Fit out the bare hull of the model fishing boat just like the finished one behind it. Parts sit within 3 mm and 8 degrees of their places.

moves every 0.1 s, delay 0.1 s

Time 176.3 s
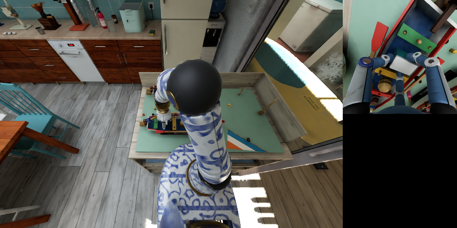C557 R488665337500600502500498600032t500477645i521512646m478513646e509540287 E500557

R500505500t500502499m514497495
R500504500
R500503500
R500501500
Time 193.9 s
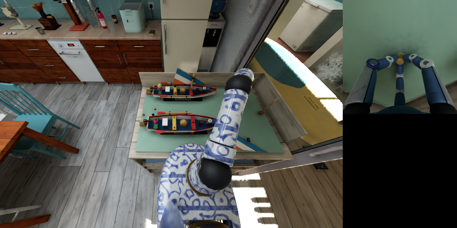C557 R614682390500600499473501596016t500485647i514508647m486508647e566584334 E500557

Rt500509496i489493494m512493494
Rm511494494
Rt500508496
hold
hold
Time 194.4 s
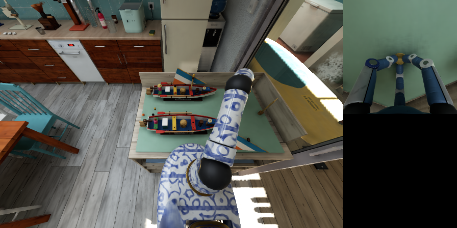C557 R614682390500600499473501596013t500486647i513507646m487507646e566584334 E500557

R496492499
R490484498500499500500
R473480496500497500500
R456481493500494500500
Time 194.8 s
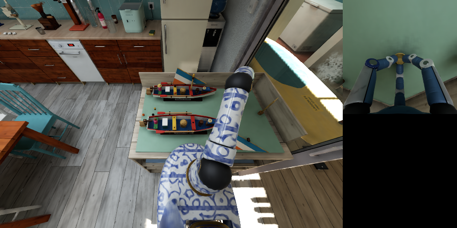C557 R612679389500600500473500596013t500486646i513507646m487507646e564581334 E500557

R443482491500491500500
R437482489499488500500
R435483489499487500500
R434484489499486501500e464472482
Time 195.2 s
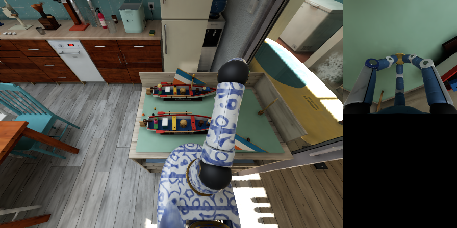C557 R587670385501600500459500591013t500486646i513507646m487507646e550565328 E500557

R434484487499484501500e466474480
R435483486499483501500e469476477
R436483485500483500500
R436484483499483500500
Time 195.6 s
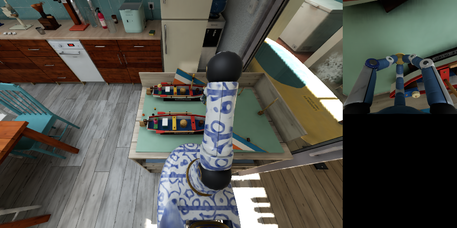C557 R559664379500600500439500579013t500486646i513507646m487507646e536554319 E500557

R437484481499483500500
R438483478499482501500
R438483476499482501500
R440483475499483501500
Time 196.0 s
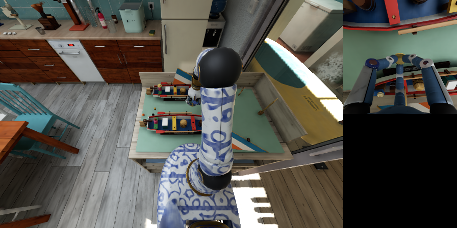C557 R532656370501600500421500561013t500486646i513507646m487507646e527545307 E500557

R441484473499483500500
R441484471500484500500
R441484470500485501500
R443484469499486501500
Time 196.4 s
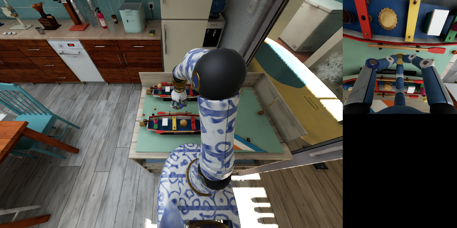C557 R506649358501600500408501540013t500486646i513507646m487507646e522539295 E500557

R443485469499487500500
R444487470499488500500
R450495473499491501500
R460505478499493501500
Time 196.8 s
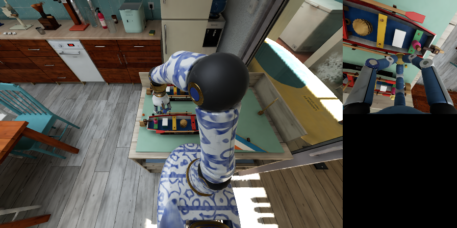C557 R482644345501600500402501522013t500486646i513507646m487507646e519537287 E500557

R475512487e486504500
R488514495
R497510498
R500503500
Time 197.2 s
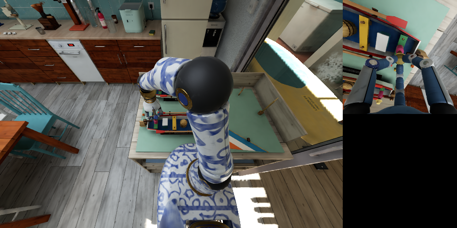C557 R473648340501600499402501517013t500486646i513507646m487507646e513538287 E500557

hold
hold
hold
R501500499500499500500
R502501498
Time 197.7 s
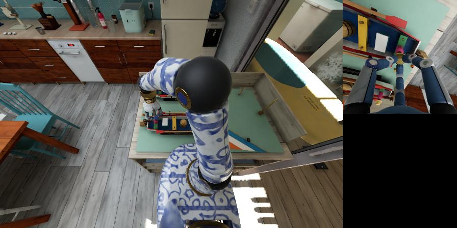C557 R473649340500600499402501518013t500486646i513507646m487507646e513539287 E500557

R502503498
R501504499
R500505500i489494494m511496495
R500506500
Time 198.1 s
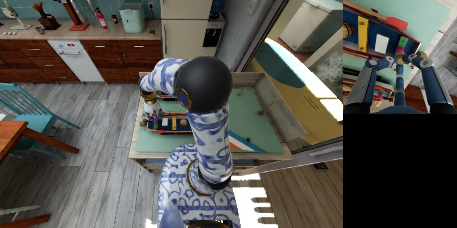C557 R474650339500600499401501517013t500486646i513507646m487507646e513539287 E500557

R500506500
R500505500
R500504500
hold
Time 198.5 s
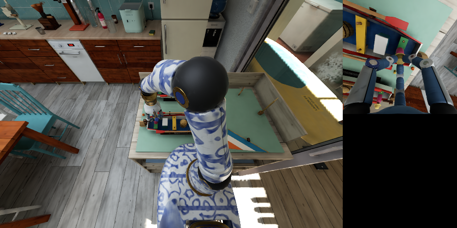C557 R473652339500600499401501517013t500486646i513507646m488508646e512539288 E500557

hold
Rt500506498i492495496m508496496
Rt500502499i497498499m503498499
Rt500499500i501500500m499500500
Rt500499500i501501500m499501500
Rt500498500i502501500m499501500
Rt500498500i502501500m498501500
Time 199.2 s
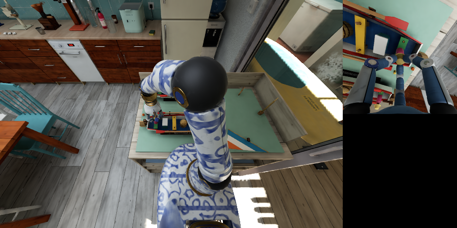C557 R473653339500600499401501517016t500484647i514508647m486509646e512539288 E500557

Rt500497500i503502500m497502500
hold
Rt500498500
Rm499500500
Rt500499500
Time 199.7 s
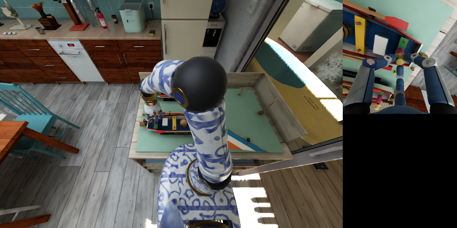C557 R473653339500600499401501517024t500480647i517510647m483510646e512539288 E500557

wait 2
R500491500t500495500i504502500m496502500
R500482502500501500500
R498476507500507500500
R495476513500515500500t500499500
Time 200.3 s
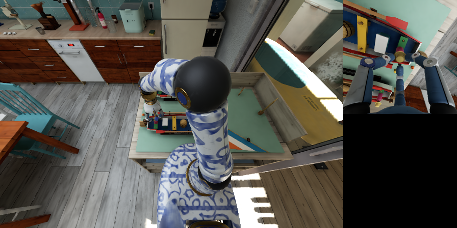C557 R473649340500600499401500517030t500477647i520511646m481511646e513538287 E500557

R492481521500527500500
R491488525500538499500
R491495527500544499500
R491500526501546500500
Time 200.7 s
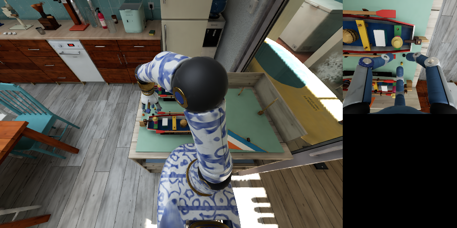C557 R470641348501600499415501552033t500476647i521512647m479512646e511540289 E500557

R492506523501546500500
R493511520501546500500
R493516517501546500500e479514508
R494519514501547501500e479514507
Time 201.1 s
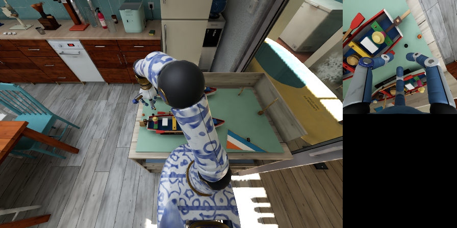C557 R467643358501600499467501594033t500476647i521512647m479512646e503545294 E500557

R496523511500546500500e480515507
R497526509500545500500
R498529507501541500500
R498530504501534500500
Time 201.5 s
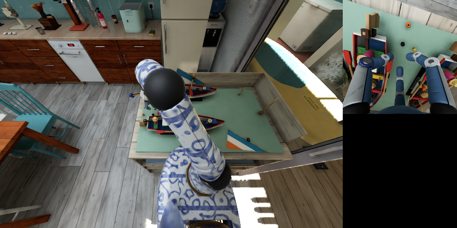C557 R465653363501600499534501594033t500476647i521512647m479512646e494552298 E500557

R499533503501521501500
R500536502501509501500
R500530501
R500520500
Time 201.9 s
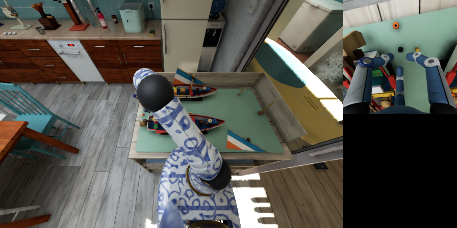C557 R464667364500600500563500577033t500476647i521512647m479512646e489559301 E500557

R500510500
hold
hold
hold
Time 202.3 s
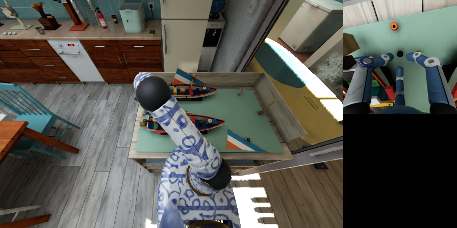C557 R464673365500600500563500577033t500476647i521512647m479512646e487561303 E500557

hold
R500509500t500501500i499499500m501499500
R501519501500501500500t500505498i494497498m505497498
R501522501t500502500i498499500m502499500
R501519500t500502499i498499499m502499499
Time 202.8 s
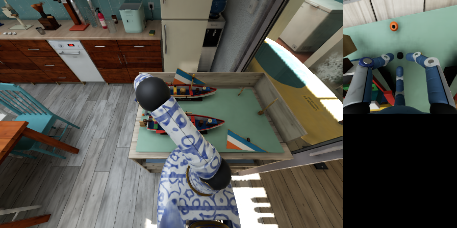C557 R464677365500600500564500577030t500477646i520511646m480511646e486563305 E500557

R500511500t500504499i495497498m505497498
Rt500501500i499499500m501500500
Rt500503499i496498499m504498499
Rt500498501i503502502m497502502
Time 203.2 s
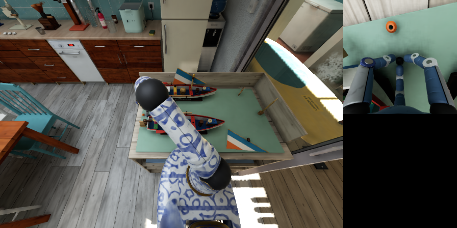C557 R465682365500600500564500577021t500481645i516509645m484509645e485566306 E500557

Rt500500501i500500501m499500501
Rt500502501i498499501m501499501
Rm503498501
Rt500504500i496498500
Rt500504500i496498500m504498500
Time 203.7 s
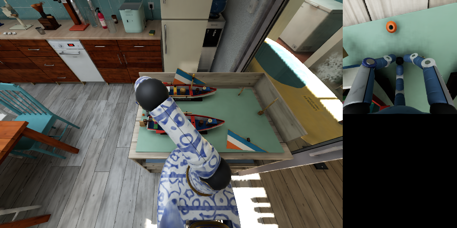C557 R464682365500600500564500577019t500482646i515509646m484509646e485566306 E500557

Rt500504500i496498500m505497500
Rt500499500i501500500m503499500
Rt500502499i496498498m505497498
Rt500506497i492495496m508495495
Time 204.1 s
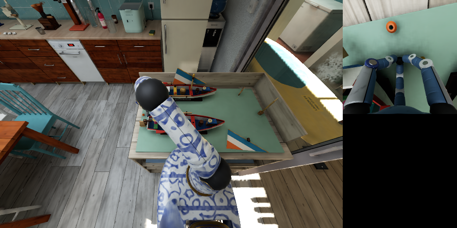C557 R464682365500600500564500577015t500484647i513508647m487508648e485566306 E500557

Rt500509496i488494494m511494493
Ri489494494
hold
hold
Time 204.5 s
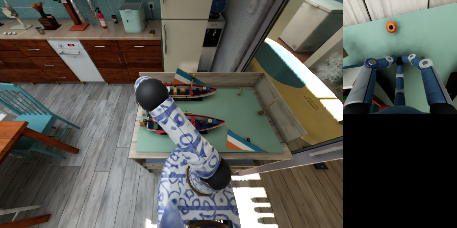C557 R464682365500600500564500577012t500485646i512506646m488507646e485566306 E500557

R500491499
R500480499
R501465500
R503452501500501500500
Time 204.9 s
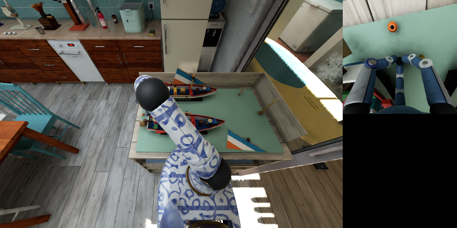C557 R464678365500600500564500577012t500485646i512506646m488507646e486564305 E500557

R506442500500508500500
R509440500500516499500e511478479
R513447501499523499500e510483482
R518458503499527500500e510486487
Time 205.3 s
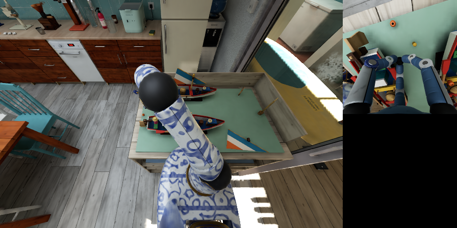C557 R467655365500600501572500569012t500485646i512506646m488507646e492553297 E500557

R526475504499529500500
R533491503500530500500
R540505499500535500500
R545514492499540500500
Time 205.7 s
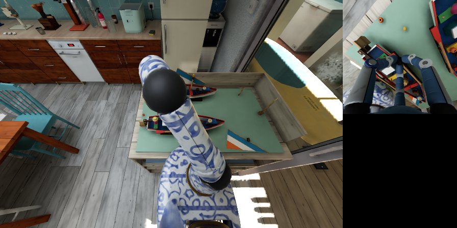C557 R477644366499600501594500534012t500485646i512506646m488507646e496548293 E500557

R544518480499541500500
R540519470500539499500i490495495m509494495
R533519465500533499500
R526518468499525499500
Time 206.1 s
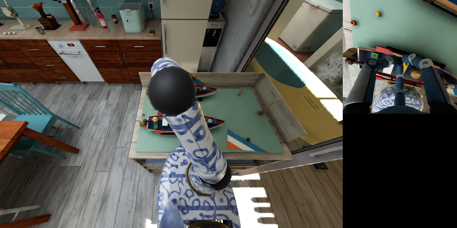C557 R495651359499600501597501475012t500485646i512506646m488507646e500545289 E500557

R516517479499516499500
R508515489500507499500e495503499
R503509495500502500500e494503500
Re497501500
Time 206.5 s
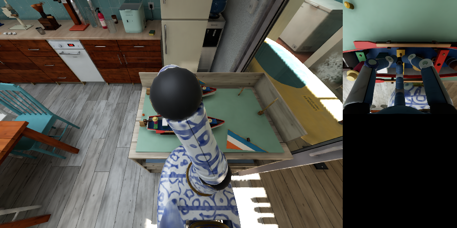C557 R503658349500600501587501451012t500485646i512506646m487507646e501543286 E500557

hold
hold
hold
R500500501500500499500
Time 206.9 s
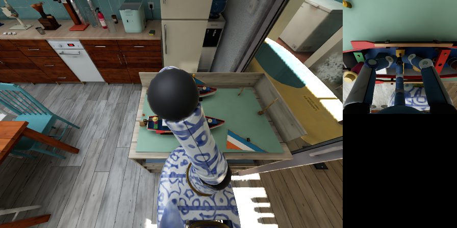C557 R504659349499600501587501451012t500485646i512506646m487507646e500543286 E500557

R501501502500500498500
R501503502
R500504501
R500505501
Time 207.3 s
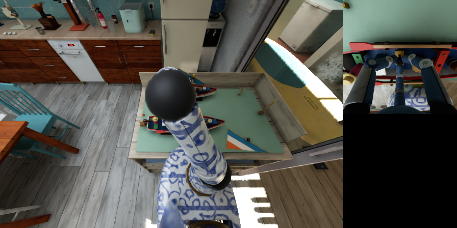C557 R504659349501600501587499451012t500485646i512506646m487507646e499544286 E500557

R500505500
R500505500
R500505500
R500505500
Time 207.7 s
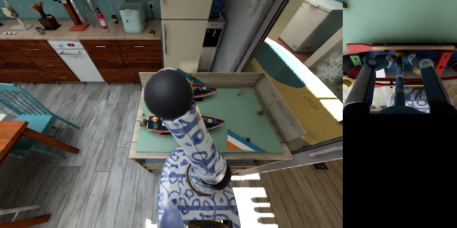C557 R504662349501600501587499451012t500485646i512506646m487507646e498545288 E500557

R500505500
R500505500
R500505500
R500503500
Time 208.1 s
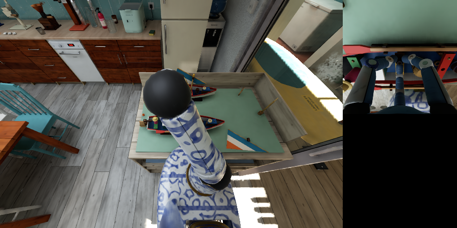C557 R504664349501600501587499451012t500485646i512507646m487507646e497546289 E500557

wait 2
Rt500504498i495497497m505497497
Rt500499500i499500500m501500500
Ri501500500m499500500
Rt500498500i501501500m499501500
Rt500498500i502501500m498501500
Rt500497500i502502500m498501500
Rt500498500i502501500m498501500
Ri503502500m498501500
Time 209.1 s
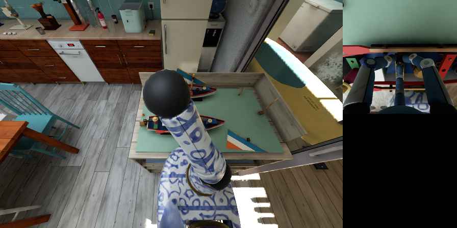C557 R504664349501600501587499451019t500482646i514508646m485508647e497546289 E500557

hold
Rt500499500m499501500
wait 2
R500492500t500495500i504503500m496503500
R498483501
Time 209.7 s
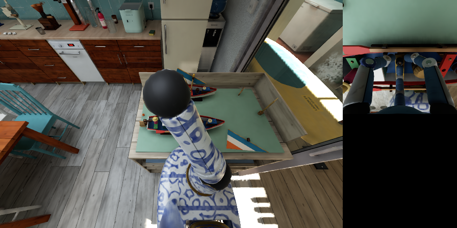C557 R504664349501600501587499451024t500480646i517510646m483510647e497546289 E500557

R489479503500497500500
R477481506499492500500i502501500
R459487511499482500500
R445493515500472500500
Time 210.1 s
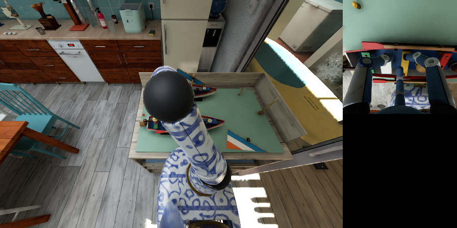C557 R497656351501600500591499458033t500476646i521512646m479512647e498544286 E500557

R437498517500465500500
R436501518500462501500
R439505517500463501500
R444510515500465501500
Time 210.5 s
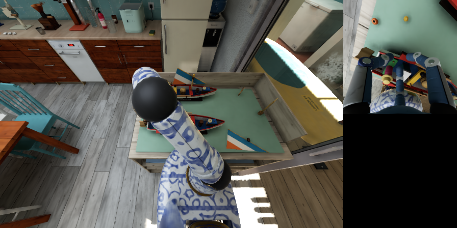C557 R470656358501600500600499508033t500475646i521512646m479512647e490551289 E500557

R450515513500471501500
R459520512500478502500
R469526509500485502500
R479530506500491502500
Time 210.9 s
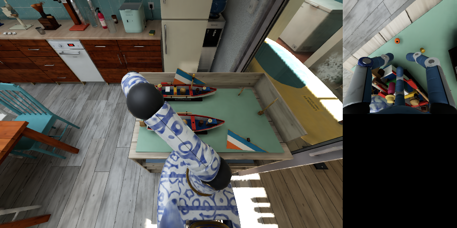C557 R451663363501600500589499546033t500475646i521512646m479512647e482561297 E500557

R488527503
R496520502
R499511501501500501500
R500504500
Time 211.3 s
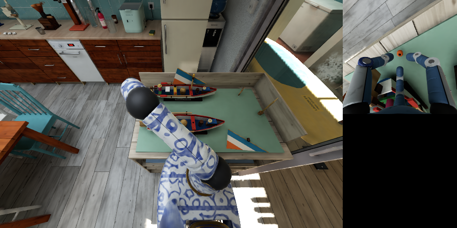C557 R446673365500600500587500550033t500475646i521512646m479512647e479569301 E500557

hold
hold
hold
R501509499m501499499
R501519499501500500500t500503499i495497498m505497498
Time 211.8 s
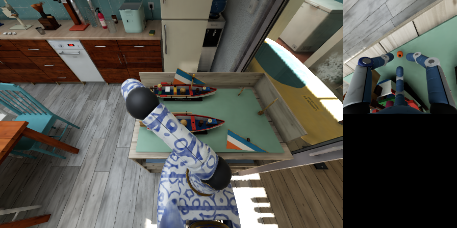C557 R446673365500600500587500550033t500475646i521512646m479512647e478569301 E500557

R501522499t500501500i499499500m502499500
R500519500i499499500m501499500
R500511500t500504499i496497498m504497498
Rt500499500i501500500m500500501
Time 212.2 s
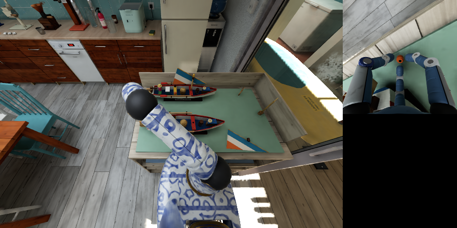C557 R446681364500600501587500550028t500477646i519511646m482511646e477573303 E500557

Rt500502499i497498499m504498499
Rt500500501i501501502m498501502
Rt500501500i499500500m501499499
Rt500499501i501501501m500500501
Rt500503501i497498501m504498501
Rm503499501
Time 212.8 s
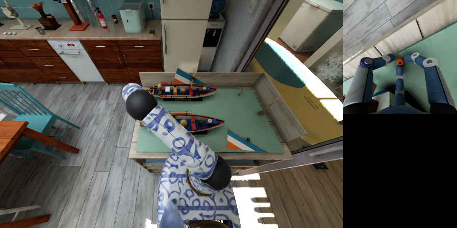C557 R446682364500600501587500550024t500478646i518510646m483509646e477573303 E500557

Rt500504500i496498500m504498500
Rt500505500i495497500m505497500
Rt500505500i495497500m505497500
Rt500505500i495497500m505497500
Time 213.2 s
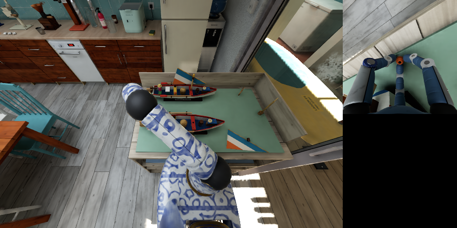C557 R446682364500600501587500550016t500482647i514508647m487507647e477573303 E500557

Rt500502499i496498498m504498498
Rt500505497i492495495m508495495
Rt500508495i488493492m512493492
hold
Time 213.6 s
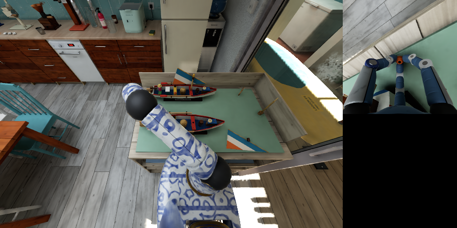C557 R446682364500600501587500550013t500484647i513507647m489506647e477573303 E500557

Ri490494494
Rm510495494
hold
hold
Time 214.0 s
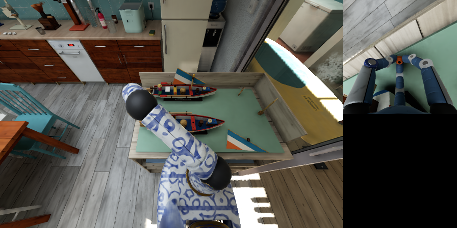C557 R446682364500600501587500550012t500484646i512507646m490506646e477573303 E500557

R501491500
R501480500e502491493
R504465499
R508454498
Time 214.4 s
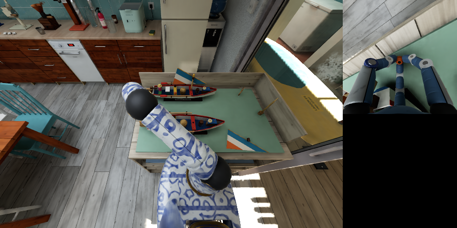C557 R446678364499600501587500550012t500484646i512507646m489506646e477571302 E500557

R515453497
R521459496
R529470494499499500500
R538480492
